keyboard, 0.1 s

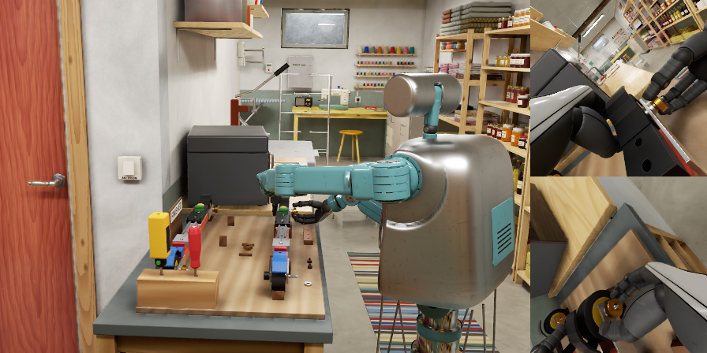R 119 548 1951, -100 -1 5, 2 88 47, 37, tips 15 17 124, 25 71 126, 9 66 124. L 44 543 1954, 2 94 34, -6 34 -94, 6, tips 14 -33 124, 15 -62 125, 7 -46 62. Base. Camera 1495, 0 21 98, 100 -1 0

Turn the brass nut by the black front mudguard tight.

R> z5 thumb 0 2 1 middle -1 2 -1 L> x6
